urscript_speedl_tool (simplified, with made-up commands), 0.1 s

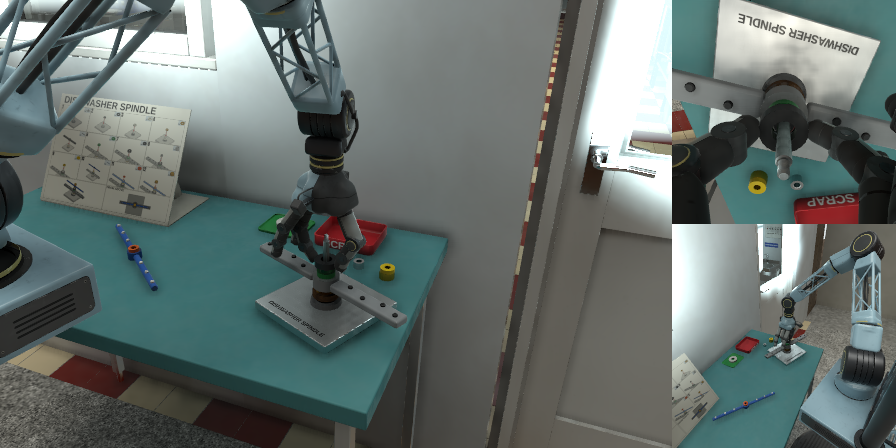R -13 546 950, 0 100 0, -83 0 55, 40, tips 0 -33 176, 30 96 176, 0 30 178, -30 94 176. Camera 669, 0 45 89, 100 -1 0

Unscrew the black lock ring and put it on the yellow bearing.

speedl(in_tool([-0.001, -0.003, -0.028, 0.00, 0.00, 0.00]), a=5)
rq_move(213)
set_thumb([0.000, 0.000, 0.000])
set_index([0.000, 0.000, 0.000])
set_middle([0.000, 0.000, 0.000])
set_ring([0.000, 0.000, 0.000])
